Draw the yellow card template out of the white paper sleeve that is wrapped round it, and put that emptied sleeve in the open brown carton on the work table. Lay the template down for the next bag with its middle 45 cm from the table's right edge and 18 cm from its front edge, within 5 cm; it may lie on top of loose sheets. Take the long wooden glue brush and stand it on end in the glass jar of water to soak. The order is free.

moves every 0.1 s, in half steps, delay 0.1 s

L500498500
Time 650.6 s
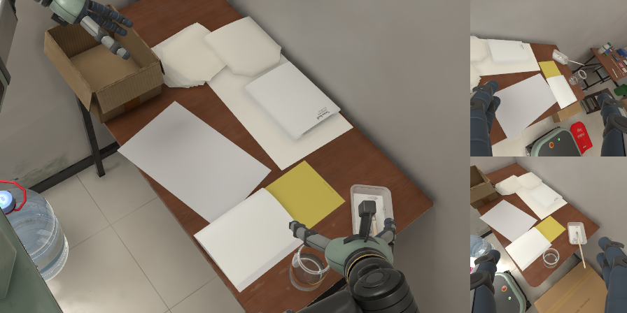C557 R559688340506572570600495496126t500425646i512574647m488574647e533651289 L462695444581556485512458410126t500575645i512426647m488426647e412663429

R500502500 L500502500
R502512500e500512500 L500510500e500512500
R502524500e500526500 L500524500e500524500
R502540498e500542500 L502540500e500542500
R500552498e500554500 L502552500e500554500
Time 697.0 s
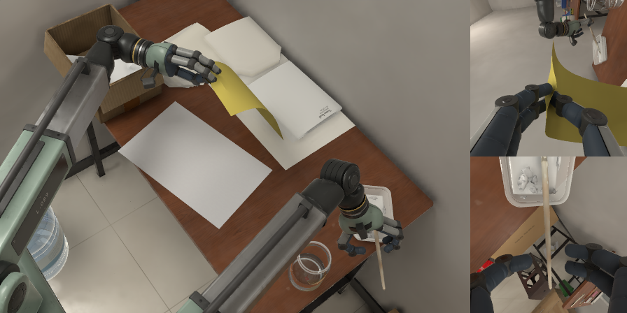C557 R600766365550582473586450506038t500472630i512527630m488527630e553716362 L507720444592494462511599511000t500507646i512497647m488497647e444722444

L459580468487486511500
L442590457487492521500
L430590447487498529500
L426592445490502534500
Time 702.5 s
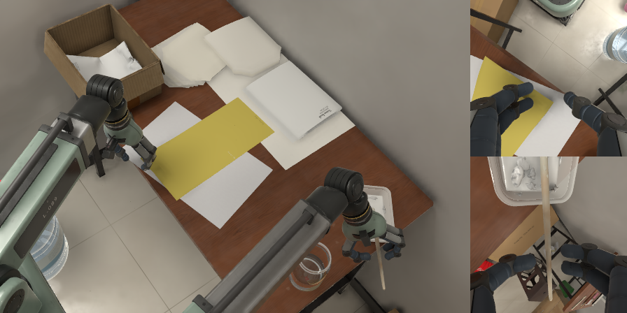C557 R604772363550582473586450506028t500476629i512521630m488522630e556721361 L463775425520598494409520536040t500529645i512472647m488472647e442716405

Ri500495500m500495500 L494420504490500463500
Rt500497500i500495500m500495500 L496428506490500465500
Ri500495500m500495500 L498442506491500472500
Ri500495500m500495500 L498456504493500478500
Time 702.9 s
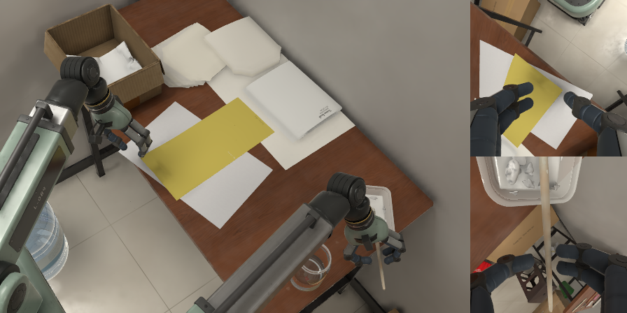C557 R605774362550582473586450506024t500474630i512516630m488516630e557723360 L463762425538592489415539534040t500529645i512472647m488472647e433709408

Ri500495500m500495500
Ri500495500m500495500 L500486500
Ri500495500m500495500
Ri500495500m500495500
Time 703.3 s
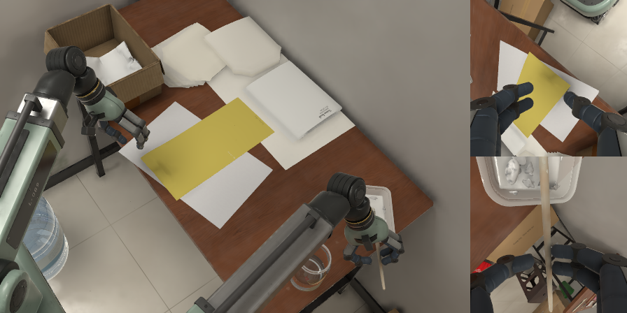C557 R605774362550582473586450506019t500474629i512510631m488510630e557723360 L463757426546588486419548533040t500529645i512472647m488472647e429706410

Ri500495500m500495500
Rt500507499i500499499m500499499
Rt500510498i500498498m500498498
Rt500510500i500499500m500499500
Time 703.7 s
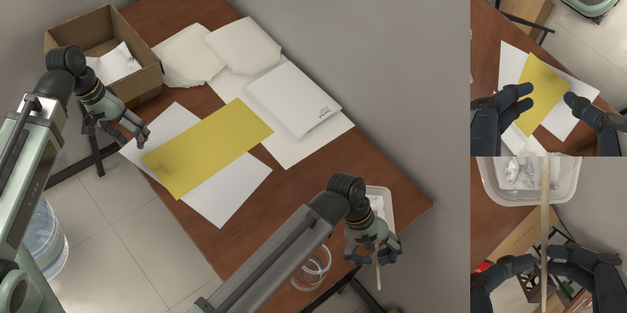C557 R605774362550582473586450506013t500475629i512505631m488505630e557723360 L463757426546587486419548533040t500529645i512472647m488472647e429706410

Rt500508501
Rt500506501
Rt500501500
Rt500502498i500497498m500498499
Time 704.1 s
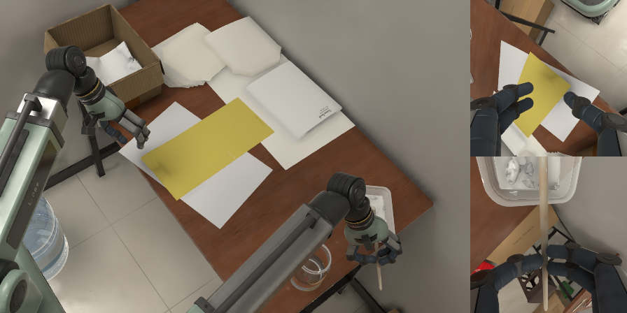C557 R605774362550582473586450506002t500486630i512505631m488505630e557723360 L463757426546587486419548533040t500529645i512472647m488472647e429706410

Rt500504497i500496497m500497498
Rt500507497i500494497m500494497
Rt500507497
hold
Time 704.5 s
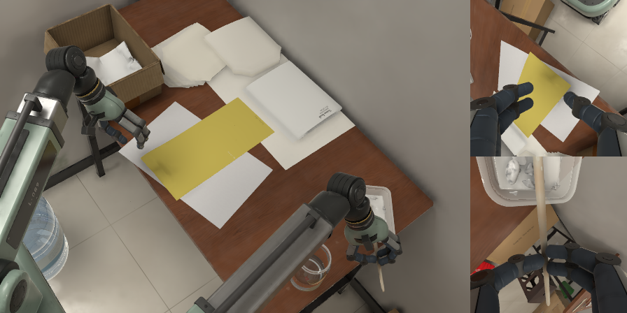C557 R605774362550582473586450506001t500486629i512505630m488504630e557723360 L463757426546587486419548533040t500529645i512472647m488472647e429706410

hold
R502478500496500500500
R504456500494498500500
R504420500486492499500
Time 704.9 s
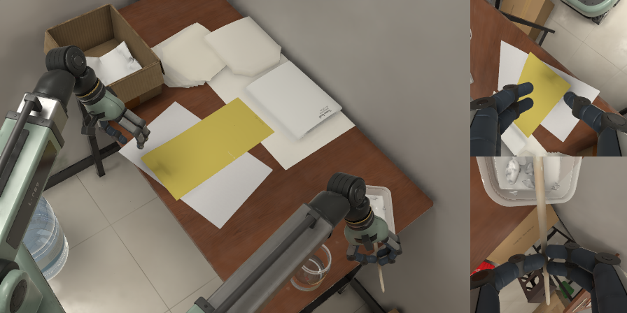C557 R605774362550582473586450506001t500486630i512504631m488504631e557722360 L463757426546587486419548533040t500529645i512472647m488472647e429706410

R500394498480488501500
R494374494472484501500
R489366487466480500500
R479370483460478500500
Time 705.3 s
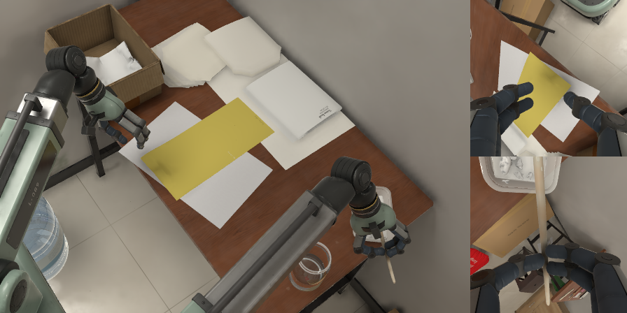C557 R605759361551580468586451515001t500486630i512504631m488504631e557711362 L463757426546587486419548533040t500529645i512472647m488472647e429706410

R473376477458476502500
R467386476456476502500
R463396476456476502500
R459406478456476502500
